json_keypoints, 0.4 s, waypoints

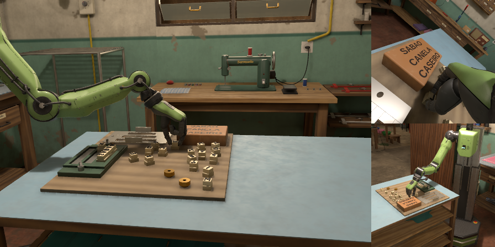R 624 -324 37, -2 -3 -100, 91 -41 0, 7, tips 15 31 124, 15 63 126, 6 44 72, -10 41 64. Base. Camera 296 -1374 407, 32 91 -27, 94 -34 -3
{"arm": {"points": [626.5, -319.6, 156.7, 611.9, -318.0, 36.8, 636.7, -329.3, 36.7], "thumb": [15.2, 31.5, 124.4], "index": [15.1, 63.4, 125.7], "middle": [6.5, 44.0, 72.3], "ring": [-9.7, 40.6, 64.3]}, "base": [0.0, 0.0, 0.000]}

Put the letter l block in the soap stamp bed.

{"arm": {"points": [626.5, -319.2, 162.7, 615.1, -319.5, 42.8, 633.3, -327.8, 42.8], "thumb": [15.3, 34.1, 123.9], "index": [15.4, 61.0, 124.9], "middle": [6.4, 44.0, 70.8], "ring": [-9.7, 40.6, 63.2]}}
